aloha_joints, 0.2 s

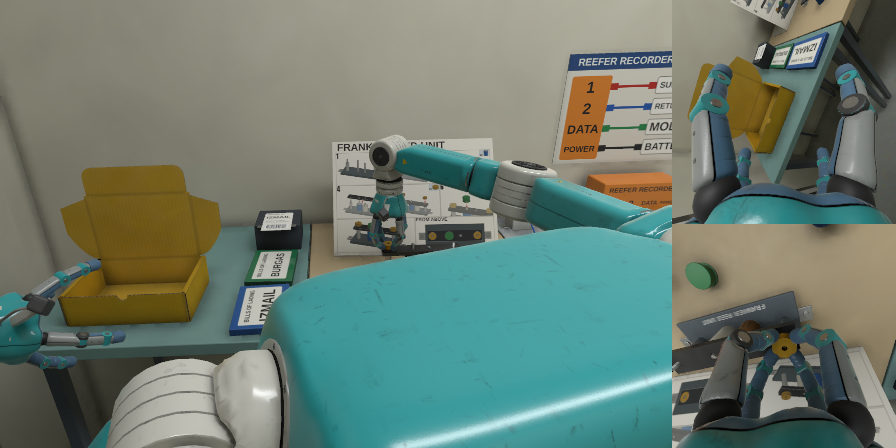R joints 89 24 -63 41 -99 95 -160, 619 -154 79, 0 -1 -100, 97 23 0, 20, tips 0 -17 123, 17 0 122, 0 17 122, -16 0 123. L joints 2 42 48 123 -82 88 -129, 373 426 183, 69 -62 -37, -71 -68 -19, 126, tips 0 73 123, 73 0 123, 0 -73 123, -73 0 123. Torso joints 399. Base. Camera -232 238 532, 88 -27 -40, -31 -95 -3
[0.029, 0.731, 0.831, 2.148, -1.428, 1.531, -2.246, 1.00, 0.000, 0.073, 0.123, 0.073, 0.000, 0.123, 0.000, -0.073, 0.123, -0.073, 0.000, 0.123, 1.547, 0.419, -1.094, 0.709, -1.725, 1.665, -2.792, 0.16, 0.000, -0.017, 0.123, 0.017, 0.000, 0.122, 0.000, 0.017, 0.122, -0.016, 0.000, 0.123, 0.399, 0.000, 0.000, 0.000]

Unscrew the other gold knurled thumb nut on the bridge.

[0.029, 0.731, 0.831, 2.147, -1.429, 1.531, -2.247, 1.00, 0.000, 0.073, 0.123, 0.073, 0.000, 0.123, 0.000, -0.073, 0.123, -0.073, 0.000, 0.123, 1.550, 0.421, -1.098, 0.710, -1.720, 1.657, -2.914, 0.06, 0.000, -0.018, 0.123, 0.018, 0.000, 0.122, 0.000, 0.018, 0.122, -0.017, 0.000, 0.123, 0.400, 0.000, 0.000, 0.000]
